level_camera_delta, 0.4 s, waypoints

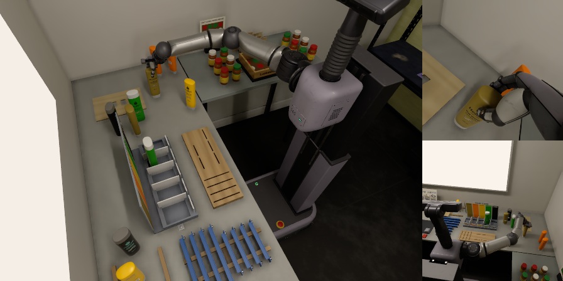R -282 815 1029, -23 97 -10, -40 0 92, 28, tips 13 20 104, 20 60 105, 5 60 105, -8 34 53. Base. Camera 955, 1 80 60, 100 -1 0

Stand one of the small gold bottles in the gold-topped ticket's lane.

R503465492500500500485t502527490i499486496m499485494r500500498 B500500500
